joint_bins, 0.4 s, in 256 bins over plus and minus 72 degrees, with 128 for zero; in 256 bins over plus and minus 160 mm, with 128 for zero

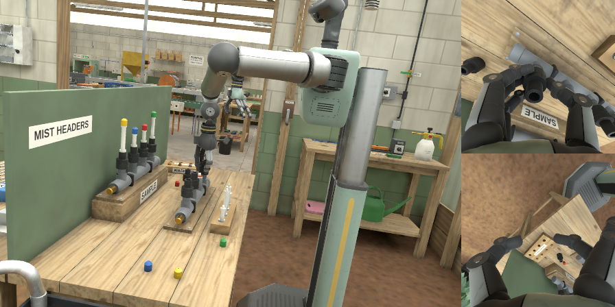R joints 134 69 -131 117 -84 13 -8, 436 -401 283, 1 0 -100, -78 62 0, 47, tips 0 -33 129, 23 103 129, 0 31 130, -23 103 129. L joints 92 26 -113 106 -68 -4 107, 469 107 113, -1 -1 -100, -48 87 -1, 31, tips 0 20 143, 23 -16 144, 0 -29 147, -23 -12 142. Torso joints 815. Base. Camera 238 1387 483, 10 -97 -22, -98 -13 12

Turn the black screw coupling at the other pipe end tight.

128 128 128 128 128 128 128 95 128 128 128 128 128 128 128 128 128 128 128 128 134 124 119 127 135 133 50 32 128 127 127 128 129 127 128 129 127 128 128 128 128 128 128 128
